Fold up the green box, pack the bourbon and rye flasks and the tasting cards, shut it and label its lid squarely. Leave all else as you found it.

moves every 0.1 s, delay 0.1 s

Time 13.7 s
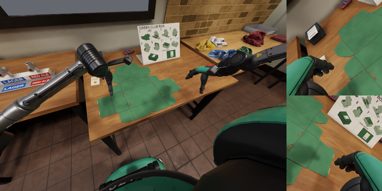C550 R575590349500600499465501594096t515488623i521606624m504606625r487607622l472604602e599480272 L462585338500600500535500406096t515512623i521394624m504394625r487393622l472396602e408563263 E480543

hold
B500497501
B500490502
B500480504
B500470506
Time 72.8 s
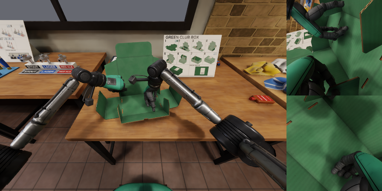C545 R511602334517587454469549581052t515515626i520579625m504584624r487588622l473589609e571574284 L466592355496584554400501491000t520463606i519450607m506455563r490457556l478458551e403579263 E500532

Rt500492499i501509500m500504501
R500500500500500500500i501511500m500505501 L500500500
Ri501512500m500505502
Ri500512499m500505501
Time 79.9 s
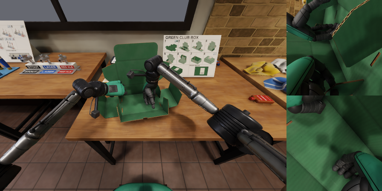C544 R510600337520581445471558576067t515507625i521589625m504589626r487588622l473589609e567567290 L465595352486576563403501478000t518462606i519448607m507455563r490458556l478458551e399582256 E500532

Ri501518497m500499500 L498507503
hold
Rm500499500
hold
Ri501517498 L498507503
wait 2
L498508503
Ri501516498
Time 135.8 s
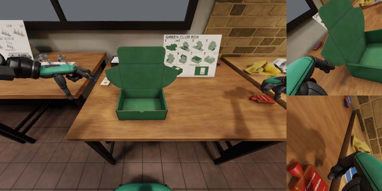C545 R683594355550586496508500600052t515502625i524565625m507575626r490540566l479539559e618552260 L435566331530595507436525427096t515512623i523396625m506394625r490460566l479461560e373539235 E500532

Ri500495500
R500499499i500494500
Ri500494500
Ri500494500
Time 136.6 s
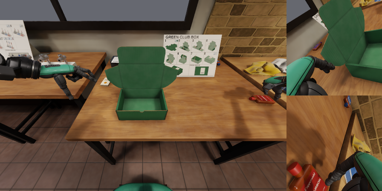C545 R683594355550586496508500600039t515507625i523550625m507572625r490540565l478539559e618552260 L435566331530595507436525427096t515512623i523396625m506394625r490460566l479461560e373539235 E500532

Rt500506499m500495500r500500501
Rt500505500
Rt500507500m500495500
Rt500509500m500495500
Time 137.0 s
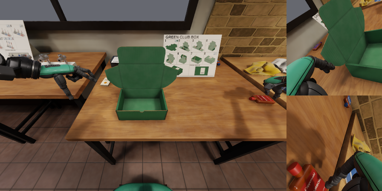C545 R683594355550586496508500600030t515511624i523546624m507567625r490540566l478539560e618552260 L435566331530595507436525427096t515512623i523396625m506394625r490460566l479461560e373539235 E500532

Rt500509500m500495500
Rt500509500m500495500
Rt500508500m500495500
Rt500508500m500495500
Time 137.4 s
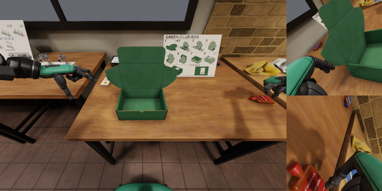C545 R683594355550586496508500600016t515522625i523546624m507560625r490540566l478539560e618552260 L435566331530595507436525427096t515512623i523396625m506394625r490460566l479461560e373539235 E500532

Rt500508500m500495500
Rt500507500m500495500
Rt500507500m500495500
Rt500507500m500496500
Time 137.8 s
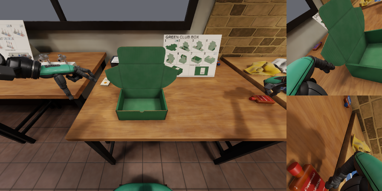C545 R683594355550586496508500600004t515531625i523546624m507555625r490540566l478539560e618552260 L435566331530595507436525427096t515512623i523396625m506394625r490460566l479461560e373539235 E500532

Rt500507500
Rt500507500
Rt500507499
Rt500506498i500501500m500498499r500500499l501500499
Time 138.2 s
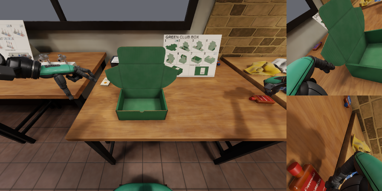C545 R683594355550586496508500600000t515538625i523547625m507551625r490540566l478539560e618552260 L435566331530595507436525427096t515512623i523396625m506394625r490460566l479461560e373539235 E500532

Ri500501500r500500498l501500498
hold
Rt501506498r500501498l500501498
Rr500501498l500501498
Rr500500497
Rr500500498l500500498
hold
Rr500501499
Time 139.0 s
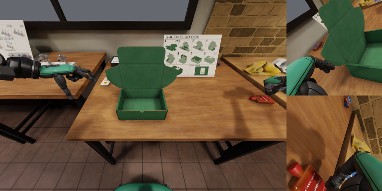C545 R683594355550586496508500600000t515539624i523547625m507550625r490541561l478540555e618552260 L435566331530595507436525427096t515512623i523396625m506394625r490460566l479461560e373539235 E500532

hold
hold
hold
Rt501505498
hold
hold
hold
hold
Ri501502500
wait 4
Rt500504499i501505502
Rt500494501i502512503m500510502r500500501l501500501
Rt500474502i505532504m502528503r500500502l501499502
Rt500462500i502538501m500539500l500499504
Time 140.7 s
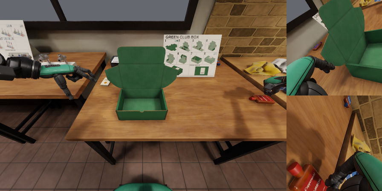C545 R683594355550586496508500600014t515531625i525559628m507562627r490541562l479540556e618552260 L435566331530595507436525427096t515512623i523396625m506394625r490460566l479461560e373539235 E500532

Rt500469499i500531499m499529499r500500502
Rt500483498i497517497m498518498r500500502l500500502
Ri498510497
Rr500499502
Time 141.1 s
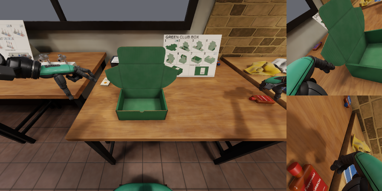C545 R683594355550586496508500600077t515500624i524592626m506593626r490541564l479539559e618552260 L435566331530595507436525427096t515512623i523396625m506394625r490460566l479461560e373539235 E500532

hold
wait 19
R500501500
R499510499
R499519498
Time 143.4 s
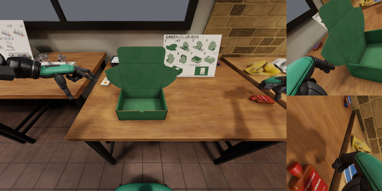C545 R683595355550586496508500600080t515499624i524594625m506594626r490540566l479539559e618552260 L435566331530595507436525427096t515512623i523396625m506394625r490460566l479461560e373539235 E500532

R498523497
R499522498
R499514499
hold
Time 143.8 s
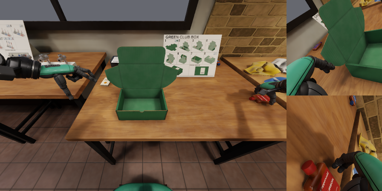C545 R683604354550587496508500600080t515499624i524594625m506594626r490540566l479539559e617555259 L435566331530595507436525427096t515512623i523396625m506394625r490460566l479461560e373539235 E500532

hold
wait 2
Rt500506500i500494500m500496500
Rm500495500
R500499500t500506500i500494500m500495500
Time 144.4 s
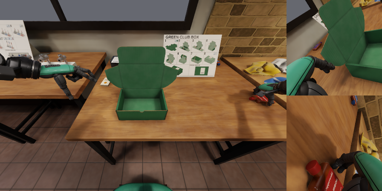C545 R683605354550587496508500600072t515504624i523590625m506591626r490540566l479539559e617555259 L435566331530595507436525427096t515512623i523396625m506394625r490460566l479461560e373539235 E500532

Rt500506500i500494500m500495500
Rt500505500i500494500m500495500
Rt500505500i500494500m500495500
Rt500505500i500494500m500495500
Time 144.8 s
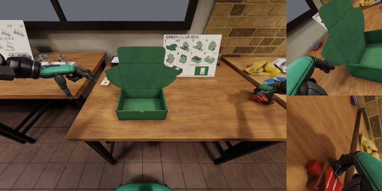C545 R683604354550586496508500600059t515509624i523583625m506585626r490540566l479539559e617555259 L435566331530595507436525427096t515512623i523396625m506394625r490460566l479461560e373539235 E500532

Rt500505500i500495500m500495500
Rt500499500i500500501m500495500
Rt501500500m500499499
Rt501509500i500496500m500497499r500500499
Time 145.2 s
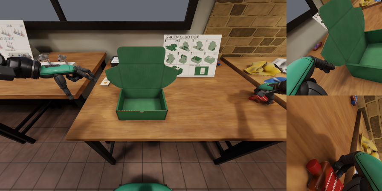C545 R683604354550587496508500600056t515509624i523581626m506581626r490540566l479539559e617555259 L435566331530595507436525427096t515512623i523396625m506394625r490460566l479461560e373539235 E500532

Rt501520498i500491499m500493498r500500497l500500498
Rt501527496i499487498m500489498l501500497
Rt501525496m500488498r500500497
Rt501525496i499486498m500487498r500500497l501501497
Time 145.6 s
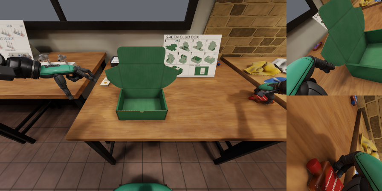C545 R683604354550587496508500600052t515513624i524580626m506581625r490540563l479539557e617555259 L435566331530595507436525427096t515512623i523396625m506394625r490460566l479461560e373539235 E500532

Rm500487497
Rt501526495r500500497l500500498
Rm500488497l500500498
Rr499501497l500500498
hold
Rl500501498
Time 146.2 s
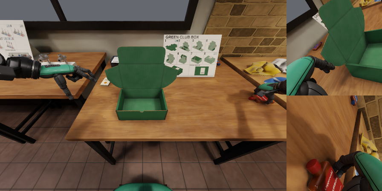C545 R683604354550586496508500600052t515513624i524580626m506580625r490541557l479540552e617555259 L435566331530595507436525427096t515512623i523396625m506394625r490460566l479461560e373539235 E500532

hold
Rr500501499l500501499
hold
hold
Rr500501499l500501500
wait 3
R500496499
R500491499
R500485500
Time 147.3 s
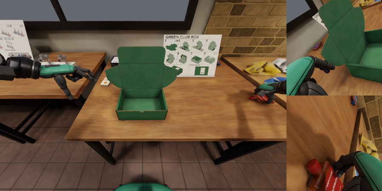C545 R683603354550586496508500600052t515513624i524580626m506580625r490543556l478542551e618555259 L435566331530595507436525427096t515512623i523396625m506394625r490460566l479461560e373539234 E500532

R500482500
R500480500
R500481500
R500488500
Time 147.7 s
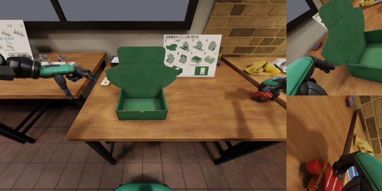C545 R683596354550586496508500600052t515513624i524580626m506580625r490543556l478542551e619553258 L435566331530595507436525427096t515512623i523396625m506394625r490460566l479461560e373539235 E500532

R500495500
hold
hold
hold
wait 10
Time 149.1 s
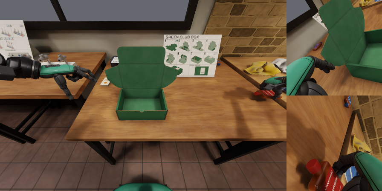C545 R683594354550586496508500600052t515513624i524580626m506580625r490543556l478542551e619552258 L435566331530595507436525427096t515512623i523396625m506394625r490460566l479461560e373539235 E500532

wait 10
Rt502526495m499488498
hold
hold
hold
hold
hold
hold
R476496496500494500500e513496476
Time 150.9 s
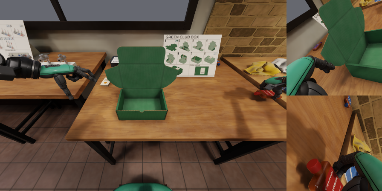C545 R683594354550586496508500600052t515513624i524580626m506580626r490543556l478542551e619552258 L435566331530595507436525427096t515512623i523396625m506394625r490460566l479461560e373539235 E500532

R452493493500488500500e520490457
R440493490500485500500
R439491490500484501500
R438493490500484501500
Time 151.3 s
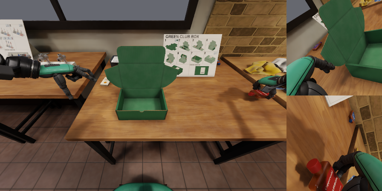C545 R663591351551586505491500600052t515513624i524580626m506580626r490543556l478542551e627546242 L435566331530595507436525427096t515512623i523396625m506394625r490460566l479461560e373539235 E500532

R438493491500484501500
R438493491499484501500
R438492491499484501500
R439492492500484501500
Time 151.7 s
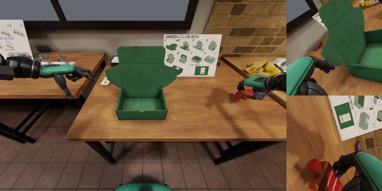C545 R637589348548586516468500595052t515513624i524580626m506580626r490543556l478542551e629536234 L435566331530595507436525427096t515512623i523396625m506394625r490460566l479461560e373539234 E500532

R439492492500484501500
R439492491500484501500
R438492491500484501500
R439492492500484500500
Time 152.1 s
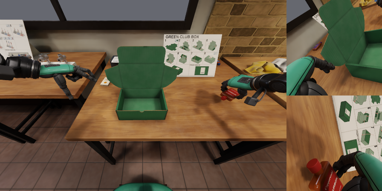C545 R614586345544586526449500586052t515513624i524580626m506580626r490543556l478542551e629533232 L435566331530595507436525427096t515512623i523396625m506394625r490460566l479461560e373539234 E500532

R439492492500484500500
R439492492500484501500
R439491493500484501500
R439492494499484500500e493527523
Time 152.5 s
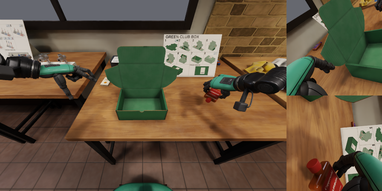C545 R584583341535586536428500570052t515513624i524580626m506580626r490543556l478542551e628541237 L435566331530595507436525427096t515512623i523396625m506394625r490460566l479461560e373539234 E500532

R439493494499485500500e490529527
R439492496500485501500
R439493496500485501500
R439493498500485500500
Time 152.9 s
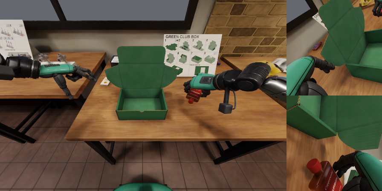C545 R561580339527587542416501554052t515513624i524580626m506580626r490543556l478542551e624551246 L435566331530595507436525427096t515512623i523396625m506394625r490460566l479461560e373539234 E500532

R439494499500485500500
R439493500500485501500
R439493501500486501500
R439494502500486500500
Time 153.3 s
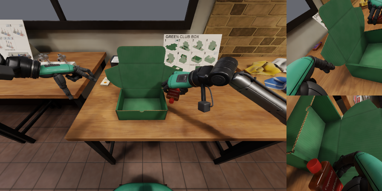C545 R531577339516587547405500532052t515513624i524580626m506580626r490543556l478542551e608563267 L435566331530595507436525427096t515512623i523396625m506394625r490460566l479461560e373539234 E500532

R440494503500486500500
R440494503501486501500
R440495503501486501500
R445502502500487500500
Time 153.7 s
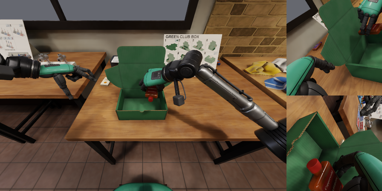C545 R505575340506587550401500512052t515513624i524580626m506580626r490543556l478542551e590566281 L435566331530595507436525427096t515512623i523396625m506394625r490460566l479461560e373539234 E500532

R453513502500489500500t501525495
R471530502500494501500
R490545501
R501553500
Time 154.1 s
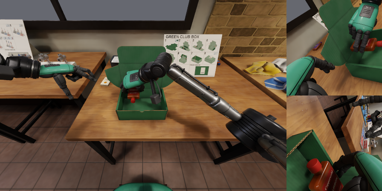C545 R488584341500587549400501499052t515513624i524580626m506580626r490543556l478542551e581570283 L435566331530595507436525427096t515512623i523396625m506394625r490460566l479461560e374539234 E500532

R502552499
R501538499
R501523499
R501510500
